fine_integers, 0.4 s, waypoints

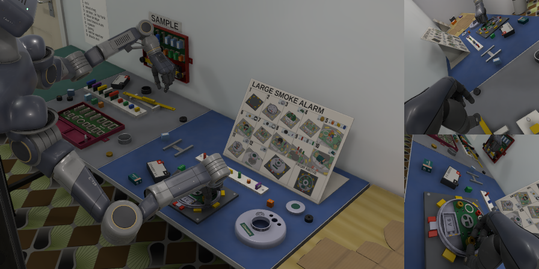R 542 -150 22, 1 3 -100, 19 98 3, 5, tips 16 32 107, 18 60 108, 7 43 74, -9 40 66, -21 39 59. L 526 459 114, 0 0 -100, -49 87 0, 12, tips 15 -28 124, 15 -65 125, 7 -44 74, -10 -40 66, -21 -39 59. Base. Camera 208 -1403 1070, 21 82 -53, 97 -25 -1
54184,-15041,2156,2940,31240,531,539,1628,3151,10698,1799,6034,10814,655,4347,7384,-940,3962,6558,-2150,3943,5949,52650,45863,11396,-8022,30338,-8,1178,1467,-2791,12403,1512,-6545,12517,656,-4394,7388,-972,-4008,6573,-2137,-3924,5939,0,0,0

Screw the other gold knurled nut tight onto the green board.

53974,-15285,1951,14123,27892,500,0,1845,4042,10192,1985,5219,10361,655,4347,7085,-940,3962,6258,-2050,3943,5649,52739,45641,11467,-8016,30336,9,1157,1469,-2797,12404,1457,-6543,12523,644,-4403,7301,-969,-4003,6526,-2114,-3926,5949,-24,-27,-3
